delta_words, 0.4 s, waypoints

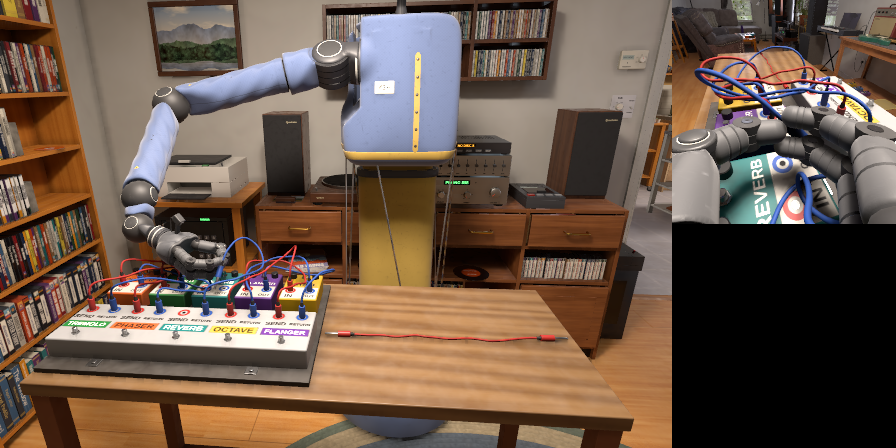R -286 419 906, 90 26 -36, -38 3 -92, 0, tips 0 -9 160, 15 7 162, -15 1 158. Base. Camera 537, 0 33 95, 100 1 0

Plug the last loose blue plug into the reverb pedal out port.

R right 2 up 3 away 1 tipaway 13 ccw 6 tipright 3t500512491i500488492m500493496 B500500500
